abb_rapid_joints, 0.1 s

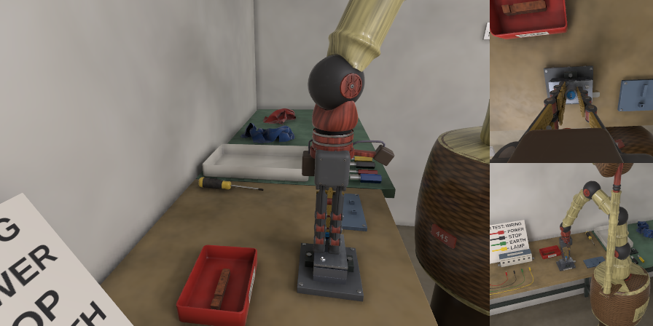R joints -2 10 42 101 0 27 30, 502 21 72, 0 0 -100, -46 -89 0, 24. Torso joints 264. Camera 753 448 412, -22 -91 -36, -97 25 -4
MoveAbsJ [-2.5,10.3,41.6,100.8,0.1,27.2,29.7], vmax, fine, tool0;
g_MoveTo 23.9;
Set_torso [263.7];

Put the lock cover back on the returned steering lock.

MoveAbsJ [-2.5,10.4,41.6,100.7,0.0,27.3,29.9], vmax, fine, tool0;
g_MoveTo 34.1;
